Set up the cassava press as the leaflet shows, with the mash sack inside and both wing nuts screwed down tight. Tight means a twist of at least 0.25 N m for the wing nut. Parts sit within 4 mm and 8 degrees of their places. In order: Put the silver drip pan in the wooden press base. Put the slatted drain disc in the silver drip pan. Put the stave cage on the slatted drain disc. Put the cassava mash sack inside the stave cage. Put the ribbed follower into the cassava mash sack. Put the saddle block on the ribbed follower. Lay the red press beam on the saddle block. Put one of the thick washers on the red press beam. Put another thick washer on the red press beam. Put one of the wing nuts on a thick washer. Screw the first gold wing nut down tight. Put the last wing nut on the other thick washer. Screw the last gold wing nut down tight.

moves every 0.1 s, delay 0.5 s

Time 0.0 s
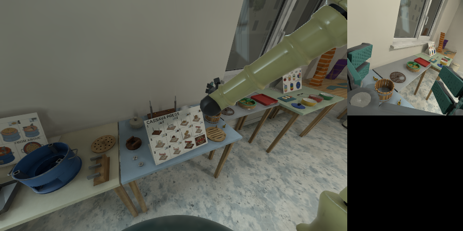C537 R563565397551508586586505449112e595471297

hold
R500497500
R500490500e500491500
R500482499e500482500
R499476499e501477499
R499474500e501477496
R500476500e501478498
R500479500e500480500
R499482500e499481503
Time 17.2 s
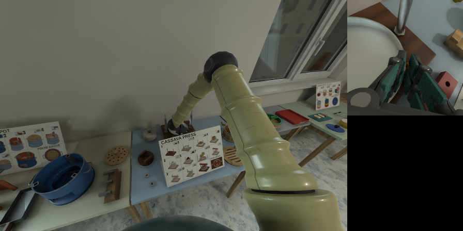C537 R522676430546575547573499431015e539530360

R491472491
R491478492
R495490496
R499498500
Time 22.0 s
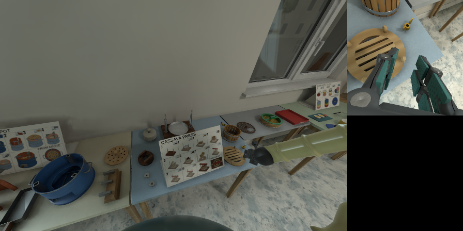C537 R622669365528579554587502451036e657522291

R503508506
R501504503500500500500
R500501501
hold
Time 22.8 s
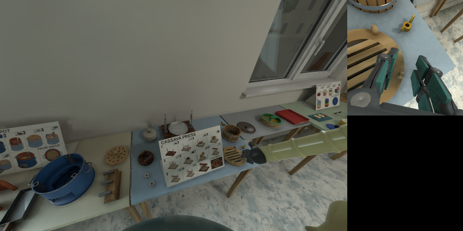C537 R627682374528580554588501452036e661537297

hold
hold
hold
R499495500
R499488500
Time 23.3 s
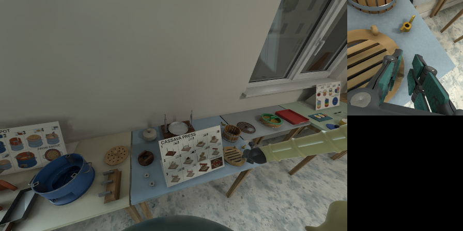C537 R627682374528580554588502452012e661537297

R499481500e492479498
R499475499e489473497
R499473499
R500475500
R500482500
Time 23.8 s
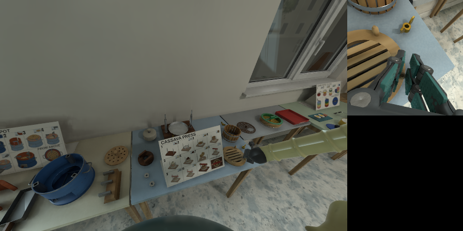C537 R627681374528580554588501452012e660537297

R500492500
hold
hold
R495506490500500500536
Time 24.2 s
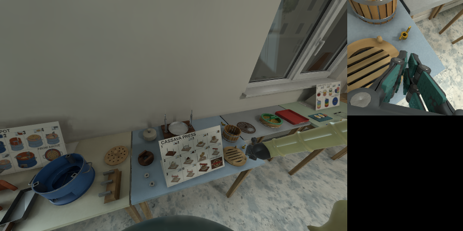C537 R627670374528579554588502452000e657526295

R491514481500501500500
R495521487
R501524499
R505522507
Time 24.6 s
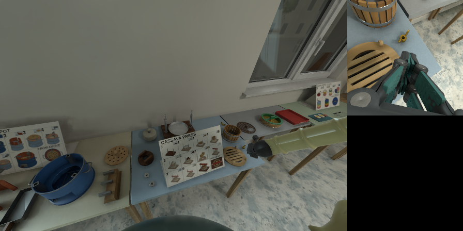C537 R627667374528580554588502452000e655521294

R506517509
R504512508
R502509506
R501504503
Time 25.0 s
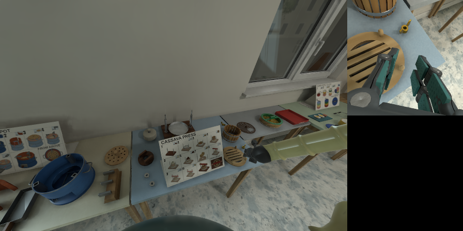C537 R626674370529580553587502451036e658527293

hold
hold
hold
hold
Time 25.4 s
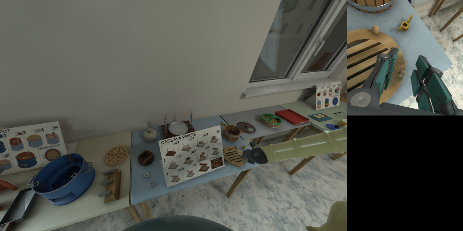C537 R628681373529580553587501451036e661536295

hold
R500500500500500500464
hold
hold
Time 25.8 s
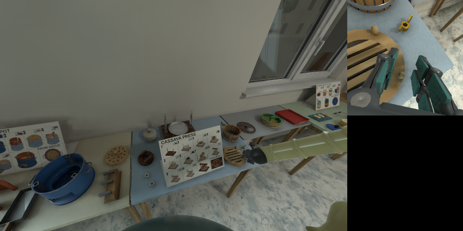C537 R628682374529580553587502451036e662538296

hold
hold
hold
R499495499e497495501
R499488499e494486500
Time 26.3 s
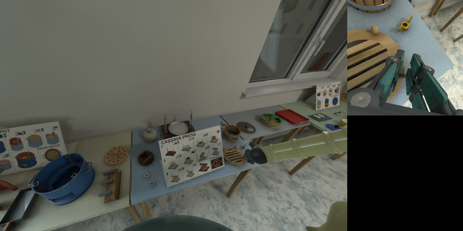C537 R628682374529580553587502451012e662538296

R499480500e492479498
R499475500e491474496
R499473500e489472495
R500474500e488473495
R500480500
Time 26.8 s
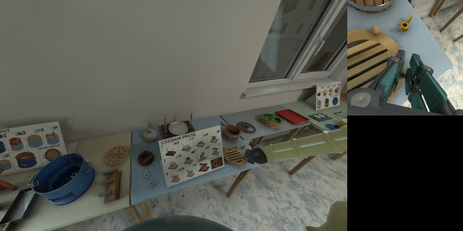C537 R628681374529580553587501451012e661537296

hold
hold
hold
R500499500
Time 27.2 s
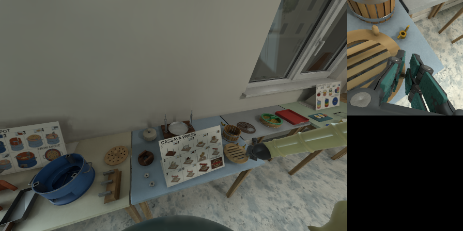C537 R628672374528580553587502451012e657526294

R497490505
R494476515
R491466525
R487462532
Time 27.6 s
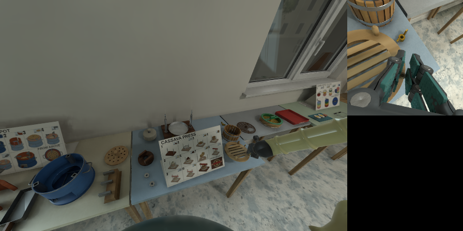C537 R628667374529580553587501451012e655521293

R485463535e461465519
R482465538e457467522
R479467538e457471521
R478468537e457474520
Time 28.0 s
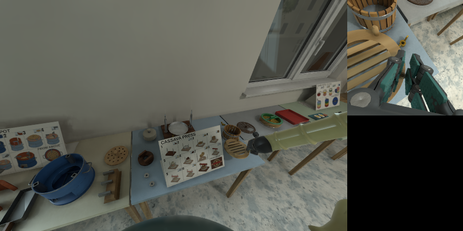C537 R627661378528580553587502451012e652517294

R475469536e455476520
R471470535500500500500e452478519
R467472532
R464472529
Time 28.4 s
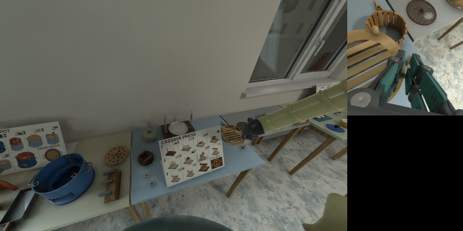C537 R620645394529580553587501451012e635501302

R460474524
R456476519
R453479512
R450481506e462487503
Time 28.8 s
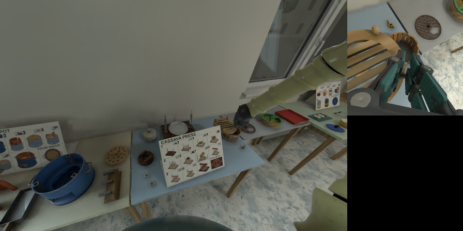C537 R610634408529580553587501451012e615490311

R449485500
R448490495
R448495493
R447500493e467497505
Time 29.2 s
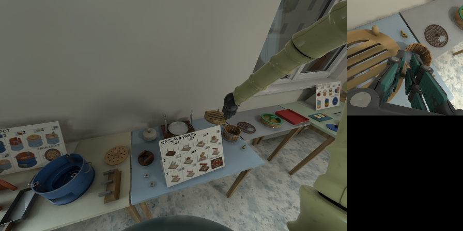C537 R590622419528580553587501451012e594483316

R447506496e464501510
R448513500e465507516
R452520506e467514522
R458526513e468520526
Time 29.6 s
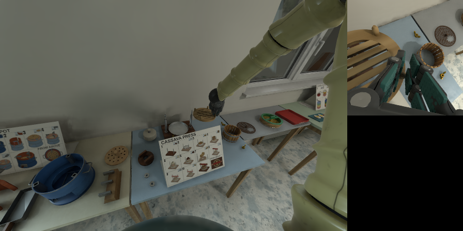C537 R567617418529580553587501451012e579478317

R462531519501499501500
R467534523
R474537525
R481539526
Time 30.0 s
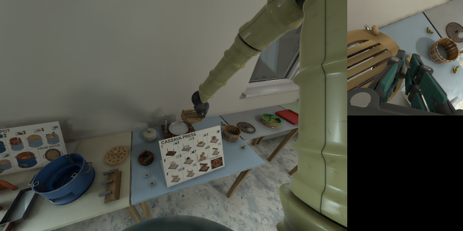C537 R544620417529580553587501451012e563478321

R486540524e483536528
R491538519e486533524
R496534513e491529520
R500529508e494524515
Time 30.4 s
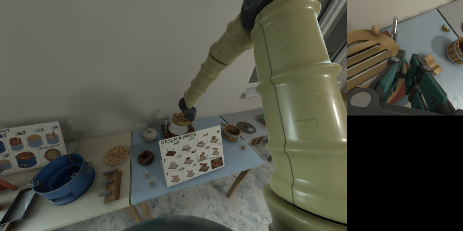C537 R530633424529580553587501451012e549489334

R502524504e497518511
R502519501e499514509
R502511501e500509505
R501504500
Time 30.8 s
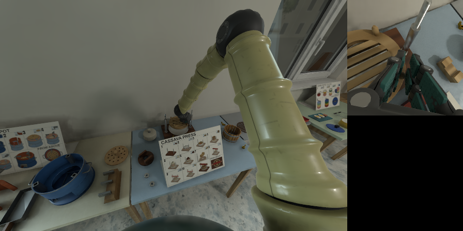C537 R523650434528580553587501451012e542505346

hold
hold
hold
hold
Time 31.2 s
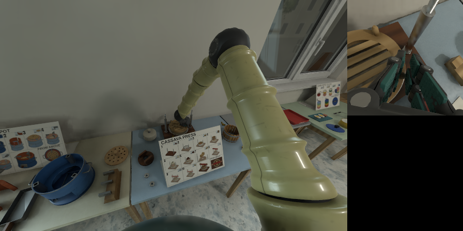C537 R523662436528580553587502451012e539514352

hold
R501499499
hold
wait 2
R498502500500500501500
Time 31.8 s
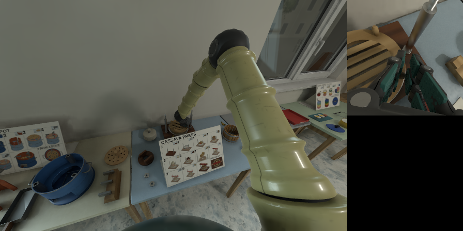C537 R523662437528580553587502451012e539514352

R498504500
R499506500
R499507500
R499509500
R499510499
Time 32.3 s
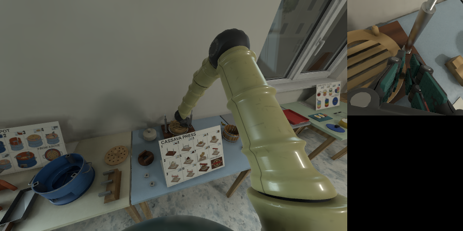C537 R524663436528580553587502451012e540514352

R500510499500499500500
R500508500
R500506500
R500505500
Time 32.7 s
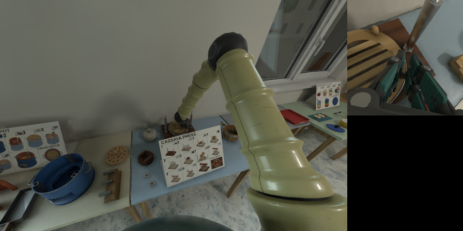C537 R523666437528580553587502451012e539516353

hold
hold
hold
R499500499500500500510
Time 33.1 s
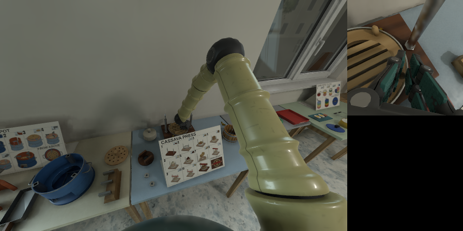C537 R523670437527580553588502452012e539520355

hold
hold
hold
R500498500
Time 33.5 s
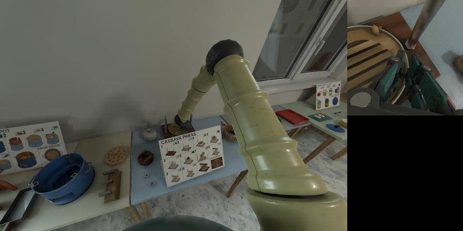C537 R523671437527580553588502452012e539521356

R499488498e498490495
R498478496e498481490
R496472492
R494473489
R496482493
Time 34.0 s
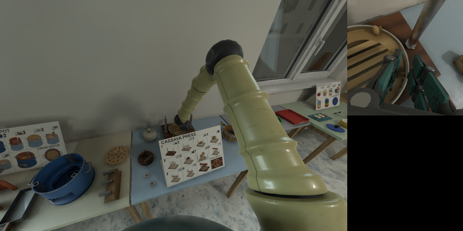C537 R523671437527580553588502452022e539521356

hold
hold
hold
R509483498500501500518
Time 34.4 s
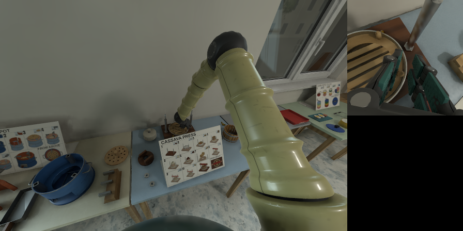C537 R522664435527580553588502452022e539515352

R518466495
R526458493501501500500
R532459493501502499500e521468477
R537462493500502499500e523470476
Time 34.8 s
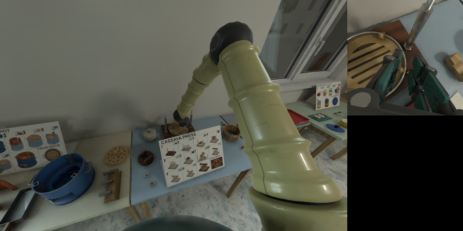C537 R521659433527580553588502452022e539511350

R540467492500502499500e527473477
R545472490500502500500e530478479
R548479489500502500500
R549487489500502499500
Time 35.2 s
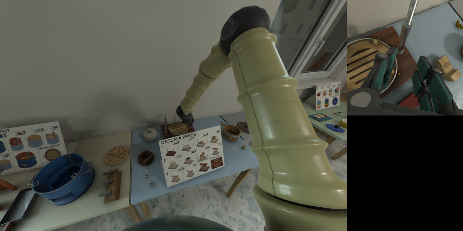C537 R528648431528580554587502451040e545502344

R551493489500502499500
R551500489501502499500
R552505489501502499500e532501493
R551510489500502499500e532505495
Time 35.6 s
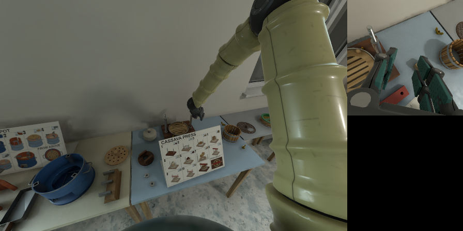C537 R546633428530579553586502449040e558490334

R550514489500502499500e536509497
R549518489501502499500e540513498
R548520489501502500500e541516498
R547523489500502500500
